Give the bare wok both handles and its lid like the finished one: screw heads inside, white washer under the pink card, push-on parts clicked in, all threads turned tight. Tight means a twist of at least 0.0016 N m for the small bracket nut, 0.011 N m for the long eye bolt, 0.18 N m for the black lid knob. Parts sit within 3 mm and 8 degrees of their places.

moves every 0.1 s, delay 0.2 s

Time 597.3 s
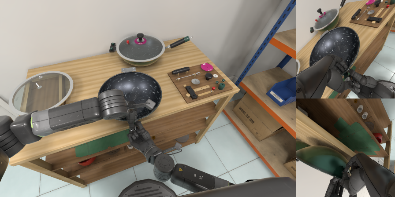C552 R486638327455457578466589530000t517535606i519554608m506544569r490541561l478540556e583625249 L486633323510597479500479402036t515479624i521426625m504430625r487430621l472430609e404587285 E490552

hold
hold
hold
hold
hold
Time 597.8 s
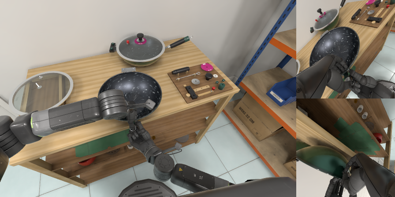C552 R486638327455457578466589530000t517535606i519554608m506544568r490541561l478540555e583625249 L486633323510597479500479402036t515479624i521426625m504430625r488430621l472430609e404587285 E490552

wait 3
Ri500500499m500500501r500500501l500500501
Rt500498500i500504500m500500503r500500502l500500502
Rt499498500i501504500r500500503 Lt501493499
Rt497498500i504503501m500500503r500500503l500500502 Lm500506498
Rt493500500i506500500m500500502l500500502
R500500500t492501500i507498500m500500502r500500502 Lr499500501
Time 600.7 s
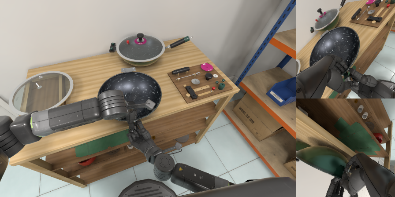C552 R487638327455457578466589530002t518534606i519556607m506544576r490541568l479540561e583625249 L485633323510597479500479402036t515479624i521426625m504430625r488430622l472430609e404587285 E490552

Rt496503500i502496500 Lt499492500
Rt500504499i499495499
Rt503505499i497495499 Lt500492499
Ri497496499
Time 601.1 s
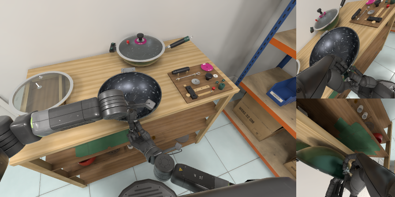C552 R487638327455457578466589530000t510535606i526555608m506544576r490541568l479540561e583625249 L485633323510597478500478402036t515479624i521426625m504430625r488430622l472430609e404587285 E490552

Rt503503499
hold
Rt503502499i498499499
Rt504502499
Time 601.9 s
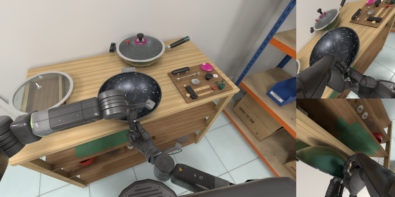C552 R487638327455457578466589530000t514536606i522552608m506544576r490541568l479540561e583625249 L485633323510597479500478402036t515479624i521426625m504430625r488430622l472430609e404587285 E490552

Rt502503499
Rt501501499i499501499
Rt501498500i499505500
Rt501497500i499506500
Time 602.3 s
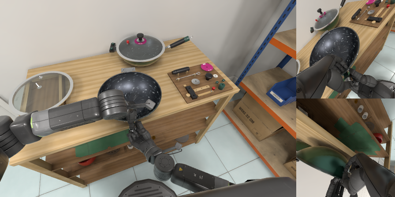C552 R487638327455457578466589530000t518536606i520553607m506544576r490541568l479540561e583625249 L485633323510597479500479402036t515479624i521426625m503430625r488430622l472430609e404587285 E490552

Rt500497500
hold
Rt499499500i500504501
hold
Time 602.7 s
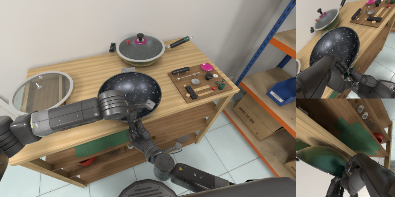C552 R487637327455457578466589530001t519534605i519555606m506544576r490541568l479540561e583625249 L485633323510597479500479402036t515479624i521426625m503430625r488430622l472430609e404587285 E490552

Ri500501500 Lt499492499
Rt500500501i499504501m500500499r500500499l500499499
Rm500499499r500500498
Ri499505501
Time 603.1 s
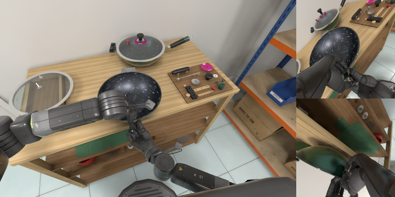C552 R487637327455457578466589530002t518533605i520555606m506544576r490541568l479540561e583625250 L485633323510597479500479402036t515479624i521426625m503430625r488430622l472430609e404587285 E490552

Ri499506501 Lm501505499
Ri498507501l500500499
Rt500502500i499504502 Lt500492499
Rt499505500
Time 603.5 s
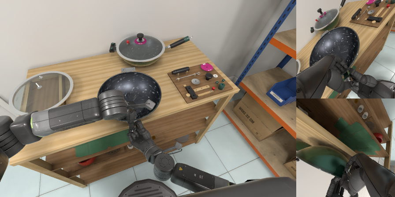C552 R487637327455457578466589530002t518533606i519556606m506543575r490541566l479539560e583625250 L485633323510597479500479402036t515479624i521426625m504430625r488430622l472430609e404587285 E490552

Ri500501501
Rt500501499i500499499
Rt500501499i500498499m500500497r500500498l500500498 Lm500505498
Rr500500497
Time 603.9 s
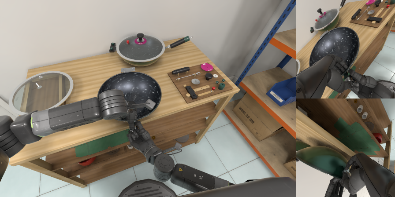C552 R486638327455457578466589530001t517536607i518560608m506543575r490541566l479539559e583625249 L486633323510597479500479402036t515479624i521426625m504430625r488430622l472430609e405587285 E490552

Rt500501499m500500497l501500497
Rt500502499i500499500m500500497r500500497
Rm500500497l500501498
Ri500499500r499501498
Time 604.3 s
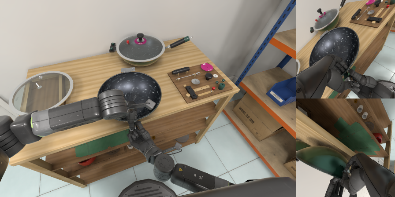C552 R486638327455457578466589530000t518535606i518558607m507543571r490540563l479539557e583625249 L486633323510597479500478402036t515479624i521426625m504430625r488430622l472430609e405587285 E490552

hold
hold
Rt500502499i500499500
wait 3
Rt500503499
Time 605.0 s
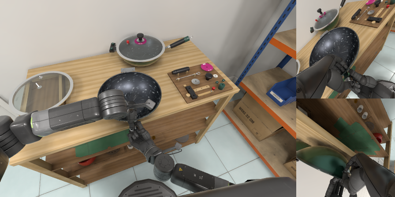C552 R486638327455457578466589530000t518536606i519556607m507543569r490541561l478540555e583625249 L486633323511597479500478402036t515479624i521426625m504430625r488430622l472430609e404587285 E490552

hold
hold
hold
Ri500499500
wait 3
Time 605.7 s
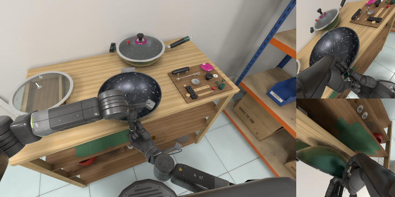C552 R486638327455457578466589530000t518536606i519556607m507543569r490541561l478540555e583625249 L486633323510597479500478402036t515479624i521426625m504430625r488430622l472430609e404587285 E490552

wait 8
Rt500501499m500500501r500500501l500500501
Rt500498500i500504500m500500502r500500502l500500502
Rt499497500i501505500m500500503r500500503l500500502 Lt501492499
Rt496498500i504503500m500500503r500500503l500500502
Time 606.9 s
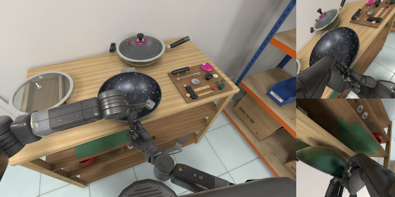C552 R486638327455457578466589530000t518536606i519556607m507543569r490541562l478540556e583625249 L486633323511597479500478402036t515479624i521426625m504430625r488430622l472430609e404587285 E490552

Rt493500500i507499500m500500503l501500502
Rt491502500i507497500r500500502
Rt494503500i505496500m500501502l500500501 Lt500492499
Rt497504500i501496500l500500501
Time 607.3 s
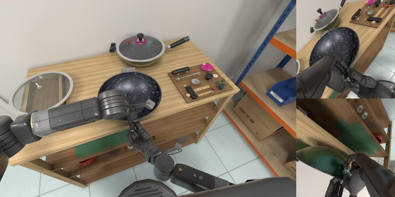C552 R486638327455457578466589530002t512534606i524559607m507543573r490541565l478540558e583625249 L486633323511597479500478402036t515479624i521426625m504430625r488430622l472430609e404587285 E490552

Rt501506499i498495499r500500501 Lt501492499
Rt503506499i496495499m500500501l500500501
Rr500500501
Rm500500501
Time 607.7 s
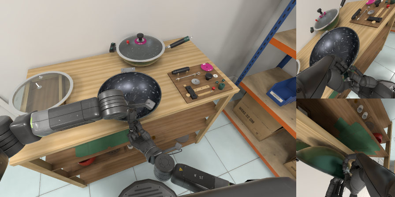C552 R487638327455457578466589530000t510538607i526553607m507544574r490541566l478540560e583625249 L485633323510597479500478402036t514479624i521426625m504430625r488430622l472430609e404587285 E490552

Rt503503499i498499499r500500501
Rl501500501
Rt504502498i497499498
Rt505502498i497499498m500500501 Lr500502500
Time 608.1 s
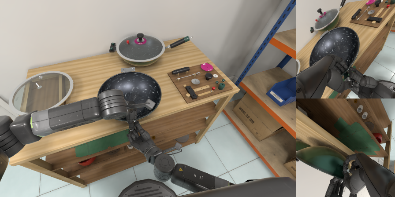C552 R487638327455457578466589530000t512538607i524553608m507544575r490541567l478540560e583625249 L485633323510597479500479402036t514479624i521426625m504430625r488430622l472430609e404587285 E490552

Rt506503498i497498498
Ri498498499
Rt503503499
Rt501499500i499501500
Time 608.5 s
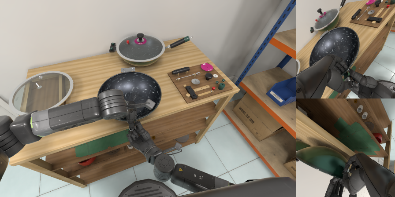C552 R486638327455457578466589530000t516536606i520555608m507544576r490541568l479540561e583625249 L485633323510597479500479402036t515479624i521426625m504430625r488430622l472430609e404587285 E490552

Rt501498500i499504500
Rt501497500i499506500
Rt499498500i502504500
Rt494499500i506501500
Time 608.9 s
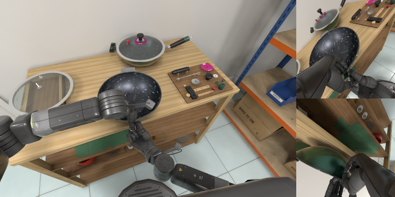C552 R486638327455457578466589530001t518535607i518558608m507544576r490541568l479540561e583625249 L486633323510597479500479402036t515479624i521426625m504430625r488430622l472430609e404587285 E490552

Rt490501500i508497500
Rt491503500i507496500
Rt496504500i503496500
Rt499505499i499495499
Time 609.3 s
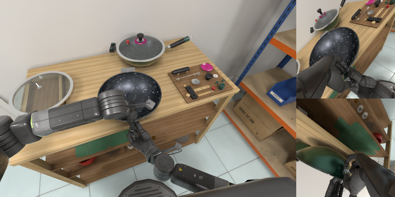C552 R487638327455457578466589530002t511534606i526558608m507544576r490541568l479540561e583625249 L486633323510597479499478402036t515479624i521426625m504430625r488430622l472430609e404587285 E490552

Rt502506499i497494499
Rt503505499i496496499 Lr500502499
hold
hold
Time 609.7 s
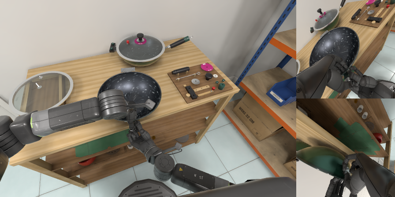C552 R486638327455457578466589530000t511538607i525552607m507544576r490541568l479540561e583625249 L485633323510597479500479402036t515479624i521426625m504430625r488430622l472430609e404587285 E490552

Rt503503499i498499499 Lt502492499r500501500
Rt504502499
Rt505502498i497499498
Rt505502498i497499498 Lr500502500
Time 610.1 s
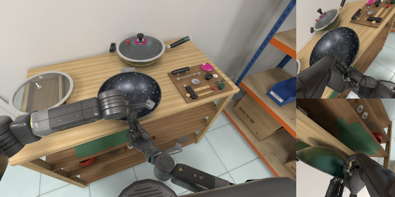C552 R487638327455457578466589530000t512538607i523554608m507544576r490541568l479540561e583625249 L485633323510597479500479402036t515479624i521426625m504430625r487430622l472430609e404587285 E490552

Rt505503498i497498498
hold
hold
Rt501501499i500500499
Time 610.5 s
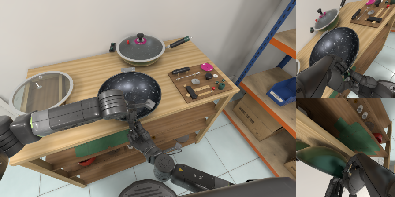C552 R486638327455457578466589530000t517536606i519555607m507544576r490541568l479540561e583625249 L486633323510597479500479402036t515479624i521426625m504430625r487430622l472430609e404587285 E490552

Rt501498500i500504500 Lt501493499
Rt501497499i499506500
Rt501497500
Rt500498500
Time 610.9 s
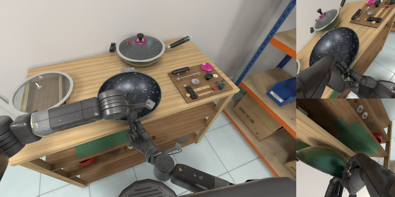C552 R486638327455457578466589530000t518535606i519557607m507544576r490541568l479540561e583625249 L486633323511597479499479402036t515479624i521426625m504430625r487430622l472430609e404587285 E490552

hold
Rt499500500i501500500 Lt500492499
Rt499500500i500500501
Rm500500499r500500499
Rt499499500i499501500m500500498r500499499l500499499 Lr500502499
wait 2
Rr500500499 Lr501501500
hold
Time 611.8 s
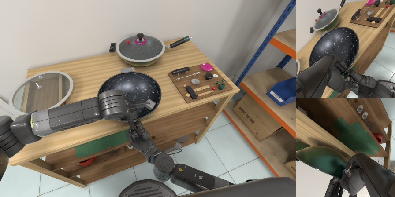C552 R486638327455457578466589530006t517532606i518562608m507544575r490540567l479539560e583625249 L486633323511597479499478402036t515479624i521426625m504430625r487431621l472430609e404587285 E490552

hold
Lr500501500
hold
hold
hold
Lt499492499
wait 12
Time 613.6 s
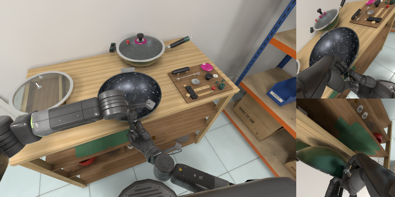C552 R486638327455457578466589530006t517532606i518562608m507544575r490540566l479539560e583625249 L486633323511597478499478402036t515479624i521426625m504430625r488430621l472430609e405587285 E490552

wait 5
R500499500500501499500
R500499500500502499500
R500499500500503499500
R500499500499503499500
R500499500499503499500
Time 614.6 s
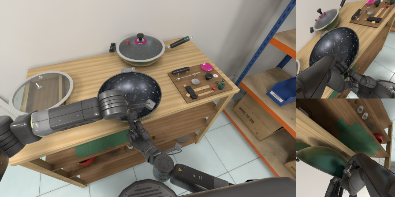C552 R486638327456457579467589530006t517532606i518562607m507544575r490540566l479539560e583625249 L486633323511597479499478402036t515479624i521426625m504430625r488430622l472430609e404587285 E490552

R500499500500503499500
hold
hold
hold
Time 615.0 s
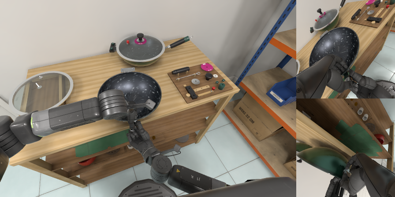C552 R487638327458458581470590531006t517532606i518562607m507544575r490540566l479539560e581626248 L486633323511597479499478402036t515479624i521426625m504430625r488430622l472430609e405587285 E490552

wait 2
Rt500502500i500498500
Rt500504500i500495500
hold
Rt500503500i500495500
Rt500497500i500495500
Lt500493499
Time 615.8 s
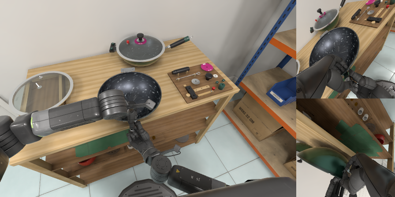C552 R487638327459458581470590531001t517535606i518558608m507544574r490540566l479539560e581626248 L486633323511597479499478402036t515479624i521426625m504430625r488430622l472430609e405587285 E490552

R500499501t501499500i500500499
Rt501502499i500500499m500500498r500500498l500500498 Li501504500
Rm500500497r500500497
Ri500499500m500500497r500500497l501500497
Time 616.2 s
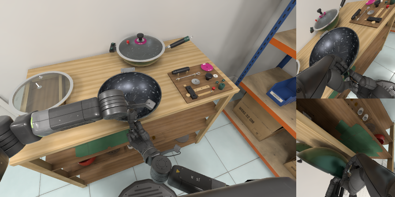C552 R487638327459458581470590531002t517533606i519555608m507544574r490540566l479539560e581626248 L486633323511597479499478402036t515479624i521426625m504430625r488430622l472430609e405587285 E490552

Rt500501500i500498500m500500497r500500497
Rm500500497r500501498l500501498
Rt500501500r500501498l500501498
Rt500502500
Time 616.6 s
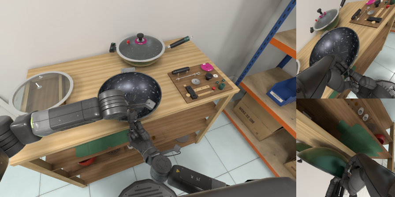C552 R487638327459458581470590531000t518535605i519555607m507544571r490540563l479539557e581626248 L486633323511597479499478402036t515479624i522425625m504430625r488430622l472430609e405587285 E490552

hold
hold
Li500504499
hold
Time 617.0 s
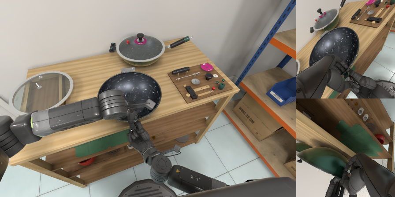C552 R487638327459458581470590531000t518535606i519555607m507544569r490541561l479540555e581626248 L486633323511597479500479402036t515479624i522425625m504430625r488430622l472430609e405587285 E490552

hold
hold
Rt500501499i500500499m500500501r500500501l500500501
Rt500498500i500504500m500500503r500500502l500500502
Rt499497500i501505500r500500503
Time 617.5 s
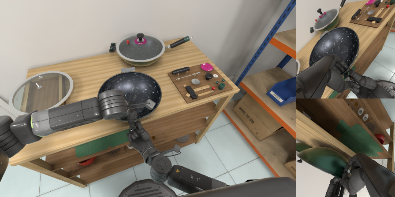C552 R487638327459458581470590531000t518536606i519555607m507544569r490541561l479540555e581626248 L486633323511597479500479402036t515479624i522426625m504430625r488430622l472430609e405587285 E490552

Rt497498500i504503500m500500503r500500503l500500502
Rt493500500i506500500l500500502
Rt492501500i507497500m500501502r500500502
Rt494502500m500501502l501500502
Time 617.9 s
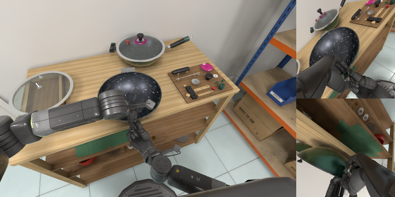C552 R487638327459458581470590531003t517533606i520559607m507544572r490541564l478540557e581626248 L486633323511597479500479402036t515479624i522426625m504430625r488430622l472430609e405587285 E490552

Rt498503500i501496500r500500502
Rt501505500i498495500 Lt500492499
Rt503506499i496494499m500500501
hold
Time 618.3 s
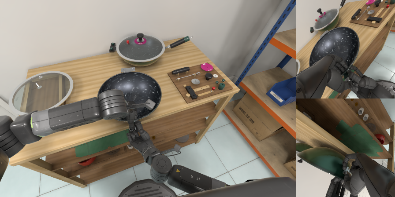C552 R487638327459458581470590531000t510535606i527556607m507545574r490541566l479540560e581626248 L485633323510597479500478402036t515479624i522426625m504430625r488430622l472430609e404587285 E490552

Rt502503499i497497499 Li499503500
Rt503502499 Lt501492499
Ri497498498m500500501r500500501l500500501
Rt504502499i497498498 Li500504500
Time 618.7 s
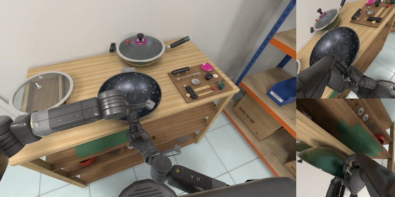C552 R487638327459458581470590531000t512538606i524553608m507545575r490541567l479540560e581626248 L485633323510597479500478402036t514479624i521426625m504430625r488430622l472430609e404587285 E490552

Rt504502498i497498498
Rt504502499 Lt502492499
Ri498498499 Lr500502500
Rt502502499 Lm500504499
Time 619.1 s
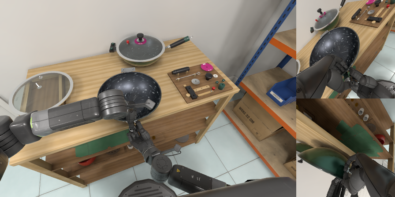C552 R487638327459458581470590531000t516537606i521553607m507545576r490541568l479540561e581626248 L485633323510597479500478402035t514479624i521426625m504431625r488431622l472430609e404587285 E490552

Rt501498500i499502500
Rt501497499i499505500 Lt503491499
Rt501496499i499506500
Rt498498500i502504501
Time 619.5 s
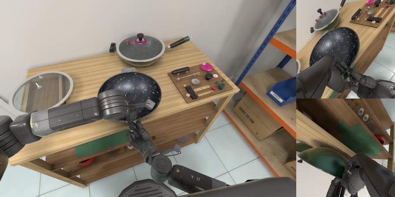C552 R487638327459458581470590531000t518536606i519554607m507545576r490541568l479540561e581626248 L485633323510597479500479402036t514479624i521426625m504431625r488431622l472430609e404587285 E490552

Rt494499501i505501501
Rt491501501i508498501 Lt501492499
Rt492502500i507497500 Lr500502499
Rt496503500i503497500
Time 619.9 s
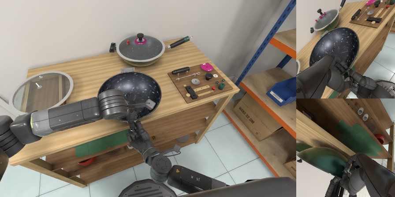C552 R487638327458458581470590531004t516533606i521559607m507545576r490541568l479540561e581626248 L486633323511597479499479402035t515479624i521426625m504431625r488431622l472430609e405587286 E490552

Rt500504499i499496499 Lm500503499
Rt502506499i496494499 Lr500501500
Rt503505499
hold
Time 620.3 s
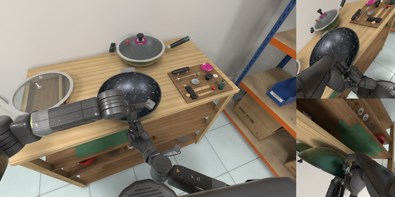C552 R487637327459458581470590531000t511535606i527555607m507545576r490541568l479540561e581626248 L486633323510597479499479402035t515479624i521426625m504431625r487432621l472430609e404587285 E490552

Rt503503499i498497498
Rt503502499i497498498
Rt504502499
Ri497498498 Lt502492499
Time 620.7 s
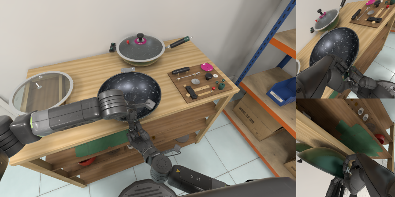C552 R487638327459458581470590531000t513537606i525553608m507545576r490541568l479540561e581626248 L486633323510597479499479402035t515479624i521426625m503431625r487431621l472430609e404587285 E490552

Rt504502498i497498498
hold
Rt503502499
Rt501502499 Lm500502500
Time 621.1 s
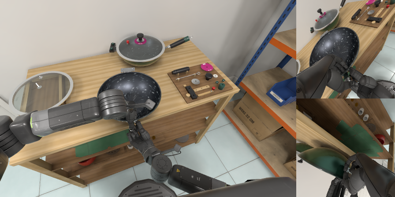C552 R487638327459458581470590531000t516537606i521554608m507545576r490541568l479540561e581626248 L485633323510597479500479402035t514479624i521426625m503432624r487432621l472430609e404587285 E490552

Rt500498500i499501500
Rt501496500i499505500
Rt501495501i499506501
hold
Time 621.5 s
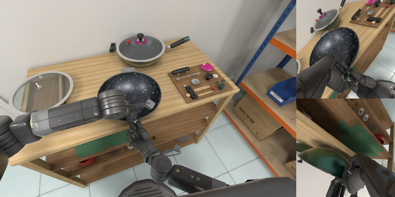C552 R487638327459458581470590531000t519538605i519554607m507545576r490541568l479540561e581626248 L486633323510597479499479402035t514479624i521426625m503432625r487432621l472430609e404587285 E490552

Rt499498500
hold
hold
Lt501492499
Rt499499501i499502501m500499499r500500499 Li500504499
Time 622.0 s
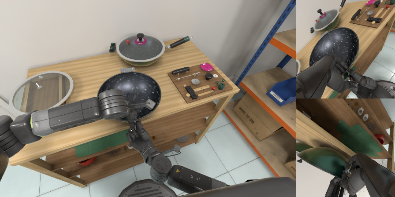C552 R487638327459458581470590531004t519533605i518559607m507545576r490541568l479540561e581626248 L486633323510597479499479402035t515479624i521426625m503431625r487432621l472430609e405587286 E490552

Rm499499498l500499499
Ri499503501m500499498
Rm500499499r500500499
Ri500503500
Rt499503500i500498500
Rt500505500i501495500 Lt500492499
hold
Ri500495500
